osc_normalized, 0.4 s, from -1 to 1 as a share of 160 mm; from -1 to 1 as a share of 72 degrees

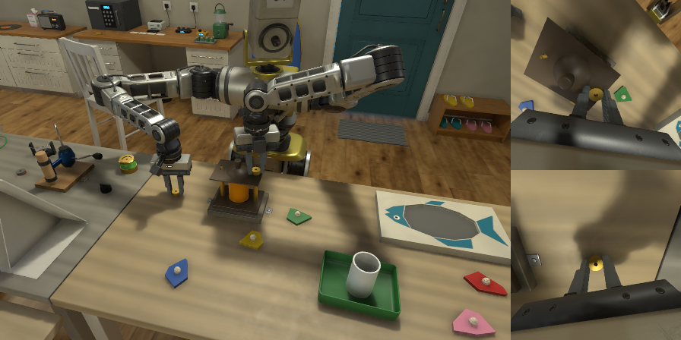R 344 -218 20, 0 0 -100, 23 -97 0, 25. L 344 37 148, 0 0 -100, -41 91 0, 23. Base. Camera 1050 196 659, -79 -18 -58, -23 97 1

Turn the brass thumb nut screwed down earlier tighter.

[0.000, 0.000, 0.000, 0.000, 0.000, 0.000, 0.99, 0.000, 0.000, 0.000, 0.000, -0.001, -0.637, 1.00, 0.000, 0.000, 0.000]
